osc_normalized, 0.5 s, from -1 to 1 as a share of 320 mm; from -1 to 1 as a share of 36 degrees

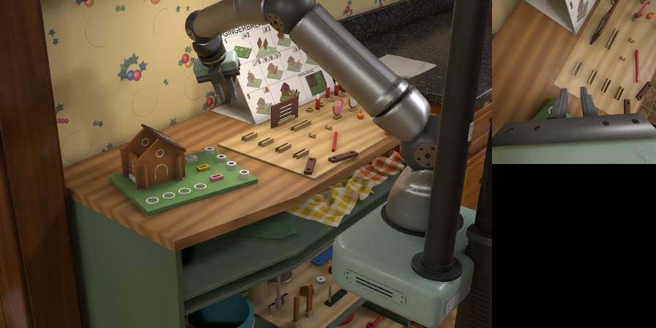R 662 -94 158, 1 -42 -91, -81 -54 24, 22. Base. Camera -477 1139 748, 60 -68 -43, -75 -66 -1

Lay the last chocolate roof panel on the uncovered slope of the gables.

[-0.002, -0.392, -0.043, 0.419, -0.156, -0.588, 0.61, 0.000, 0.000, 0.000]
